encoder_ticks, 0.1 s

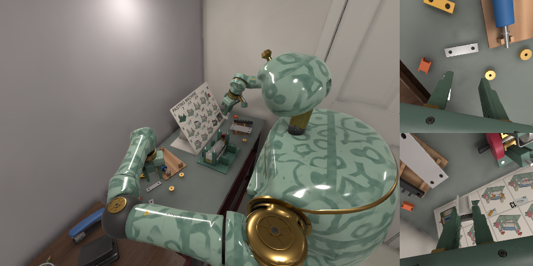R joints 113 90 -99 122 -132 98 -160, 440 -445 957, 30 -10 -95, 29 96 -1, 20. L joints 96 20 -89 82 120 -108 51, 553 80 898, 0 0 -100, -71 -70 1, 41. Torso joints 260. Base. Camera 125 425 1514, 40 -69 -61, -88 -48 -3
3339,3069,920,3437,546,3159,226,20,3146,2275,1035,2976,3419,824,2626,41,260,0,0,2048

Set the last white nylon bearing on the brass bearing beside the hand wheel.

3343,3051,951,3523,562,3188,232,12,3111,2314,1062,2930,3386,817,2462,41,260,0,0,2048
